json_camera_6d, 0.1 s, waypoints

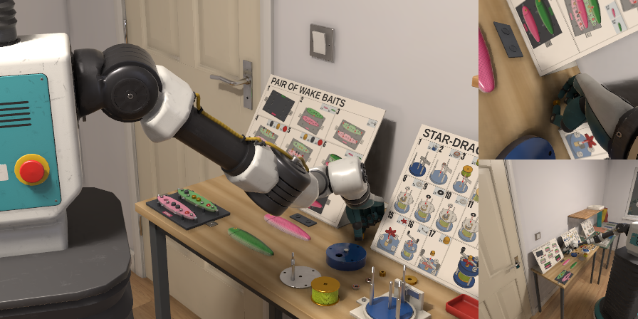R 287 179 1756, 18 93 31, 34 -36 87, 7, tips 18 31 106, 18 63 108, 6 43 74, -10 40 66, -22 39 60. Base. Camera 837, -2 -93 -38
{"arm": {"position": [0.287, 0.179, 1.756], "rotation": [-0.924, 0.055, 0.379, 0.336, -0.360, 0.870], "gripper": 0.007, "thumb": [0.018, 0.031, 0.106], "index": [0.018, 0.063, 0.108], "middle": [0.006, 0.043, 0.074], "ring": [-0.010, 0.040, 0.066], "little": [-0.022, 0.039, 0.060]}, "base": [0.000, 0.000, 0.000]}

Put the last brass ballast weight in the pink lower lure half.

{"arm": {"position": [0.286, 0.180, 1.756], "rotation": [-0.924, 0.052, 0.380, 0.336, -0.368, 0.867], "gripper": 0.001, "thumb": [0.018, 0.036, 0.106], "index": [0.019, 0.058, 0.108], "middle": [0.006, 0.044, 0.074], "ring": [-0.010, 0.040, 0.066], "little": [-0.021, 0.039, 0.060]}, "base": [-0.001, 0.000, 0.000]}
